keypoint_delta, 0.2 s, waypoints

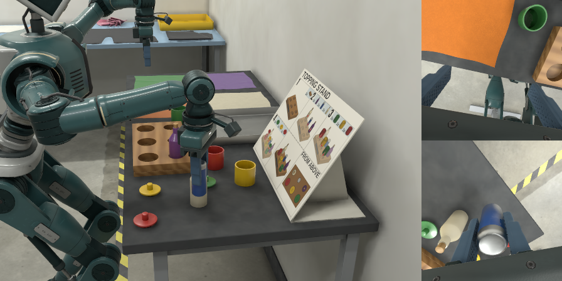R -22 505 925, 1 100 2, -31 2 -95, 33. L -228 427 1657, 0 100 0, 16 0 -99, 110. Base. Camera 1448, 0 41 91, 100 -1 0

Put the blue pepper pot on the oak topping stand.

R490436550488500466508498529 L500500500 B500500500
